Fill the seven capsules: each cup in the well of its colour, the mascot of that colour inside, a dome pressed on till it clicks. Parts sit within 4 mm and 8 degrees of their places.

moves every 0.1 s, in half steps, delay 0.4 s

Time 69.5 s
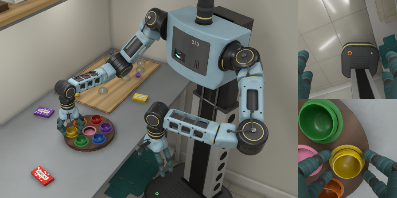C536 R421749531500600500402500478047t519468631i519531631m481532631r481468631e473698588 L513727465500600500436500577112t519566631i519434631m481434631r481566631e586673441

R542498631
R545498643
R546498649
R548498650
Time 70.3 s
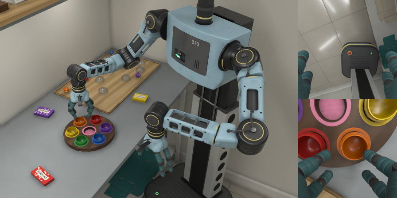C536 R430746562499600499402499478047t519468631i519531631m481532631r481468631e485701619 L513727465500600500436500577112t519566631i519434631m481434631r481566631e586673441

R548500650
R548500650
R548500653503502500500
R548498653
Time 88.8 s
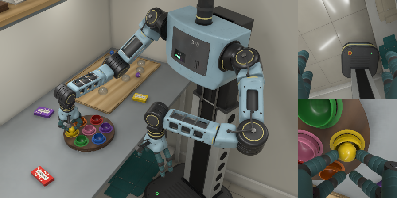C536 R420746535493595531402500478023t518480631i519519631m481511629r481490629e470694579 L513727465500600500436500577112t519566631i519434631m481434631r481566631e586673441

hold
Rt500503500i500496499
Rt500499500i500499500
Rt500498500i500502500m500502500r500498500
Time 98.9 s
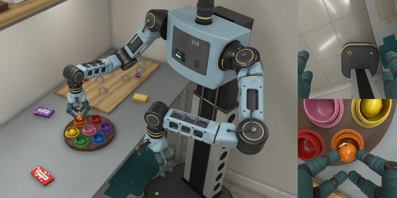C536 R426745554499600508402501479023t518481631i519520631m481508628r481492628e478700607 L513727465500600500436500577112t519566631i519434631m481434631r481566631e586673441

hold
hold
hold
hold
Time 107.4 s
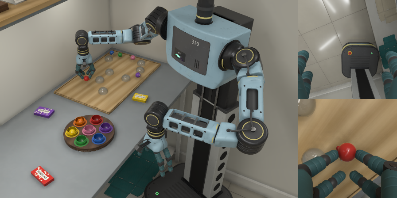C536 R422744631500600501402500478023t518480631i519519631m481511629r481489629e498688644 L513727465500600500436500577112t519566631i519434631m481434631r481566631e586673441

R546498353
R546498353
R546498353
R546498353
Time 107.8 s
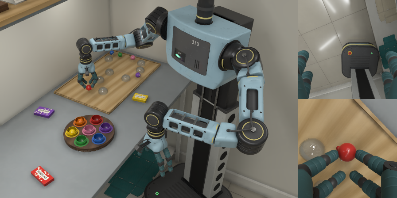C536 R429744609500600501402500478022t518480631i519519631m481511629r481489629e499692641 L513727465500600500436500577112t519566631i519434631m481434631r481566631e586673441

R546498353
R544498359
R539498370
R534498391
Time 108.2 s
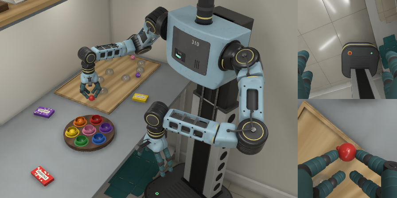C536 R435744589500600501402500478022t518480631i519519631m481511629r481489629e496695636 L513727465500600500436500577112t519566631i519434631m481434631r481566631e586673441

R526498415
R518498444
hold
hold
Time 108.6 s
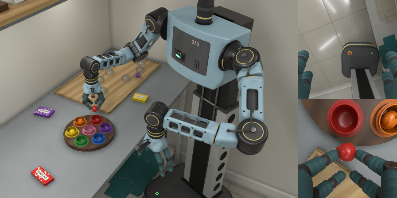C536 R441744568500600501402500479023t518480631i519519631m481511629r481489629e492700626 L513727465500600500436500577112t519566631i519434631m481434631r481566631e586673441

hold
R503500500
hold
hold
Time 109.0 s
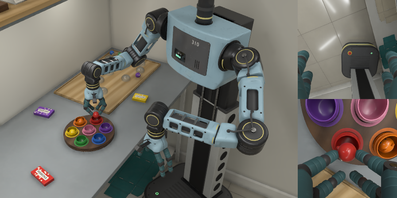C536 R444744559500600501402500478023t518480631i519519631m481511629r481489629e489703619 L513727465500600500436500577112t519566631i519434631m481434631r481566631e586673441

R503504495515500503500
R503508492530500507500
R504510488543500509500
R503508485547498509500e455496443
R506504482549498510500e423470453
R504500488546498511500e400442465
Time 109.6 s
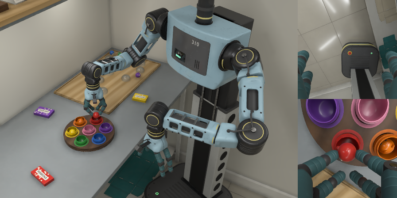C536 R444744559499600503402500478023t518480631i519519631m481511629r481489629e488703617 L513727465500600500436500577112t519566631i519434631m481434631r481566631e586673441

R501500498535500510500e414442480
R500500507521502505500
hold
hold
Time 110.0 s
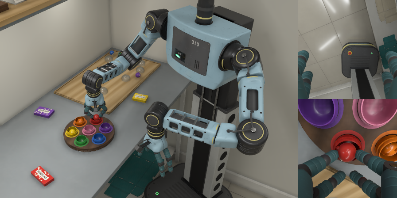C536 R445746556494596528403501477023t518480631i519519631m481511629r481489629e478700609 L513727465500600500436500577112t519566631i519434631m481434631r481566631e586673441

R502498501
hold
hold
Rt500504499i500494498
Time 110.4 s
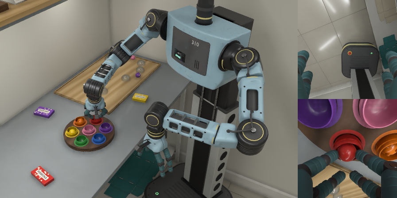C536 R445746557491591540402500478022t518480631i519519631m481511629r481489629e472695608 L513727465500600500436500577112t519566631i519434631m481434631r481566631e586673441

Rt500501500i500498500
Rt500499500i500501500m500501500r500499500
Rt500497500i500503500m500504500r500496500
Rt500495500i500505500m500506501r500494501
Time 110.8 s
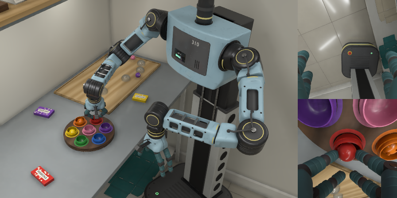C536 R445746557491591540402500478022t518480631i519519631m481511629r481489629e471695608 L513727465500600500436500577112t519566631i519434631m481434631r481566631e586673441

Rt500495500i500506500m500510502r500490502
Rt500498500m500510502r500490502
Ri500502500m500508501r500492501
R502500501497500500500m500505501r500495501
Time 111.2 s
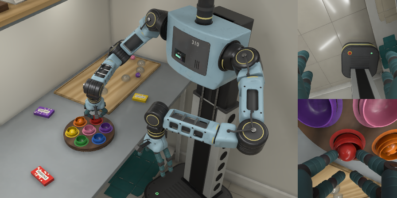C536 R445745557491591540402500478026t518478631i519520631m481513629r481487629e471695608 L513727465500600500436500577112t519566631i519434631m481434631r481566631e586673441

R501500506485500497500r500497501e493486527
R500500510470500493500m500502500e492472556
R498500513460500491500e497464576
R500500514451500490500m500501500r500499500
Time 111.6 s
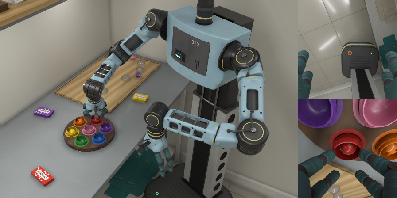C536 R445746557491591540402500478034t518475631i519525631m481522631r481478631e471695608 L513727465500600500436500577112t519566631i519434631m481434631r481566631e586673441

R500498514449500488500
R499498512451500490500
R499496509466500493500
hold
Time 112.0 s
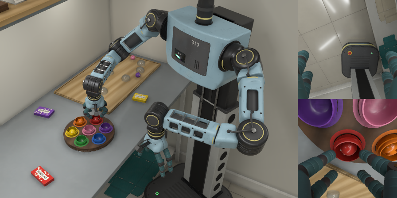C536 R444746557494596526403500478034t518475631i519525631m481525631r481476631e471690618 L513727465500600500436500577112t519566631i519434631m481434631r481566631e586673441

R502498501491500499500
hold
hold
hold
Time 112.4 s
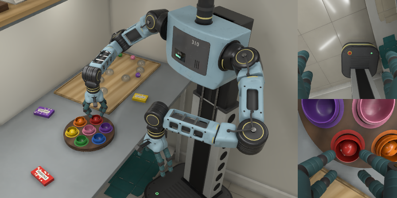C536 R444746559500600503403500478034t518475631i519525631m481525631r481475631e473686628 L513727465500600500436500577112t519566631i519434631m481434631r481566631e586673441

hold
Re516524492
Re534546483
Re551564473
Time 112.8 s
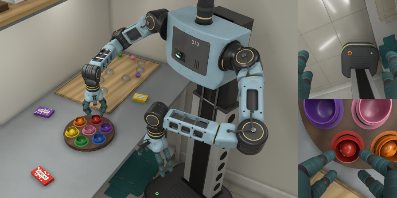C536 R444746558500600500403500478034t518475631i519525631m481525631r481475631e474685629 L513727465500600500436500577112t519566631i519434631m481434631r481566631e586673441

Re560572464
Re558564463
hold
hold
hold
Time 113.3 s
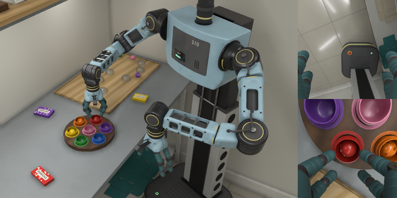C536 R444746558500600500403500478034t518475631i519525631m481525631r481475631e477690627 L513727465500600500436500577112t519566631i519434631m481434631r481566631e586673441

hold
hold
R508498513500492500500t500499500i500501500m500501500r500499500
R515498530500486500500
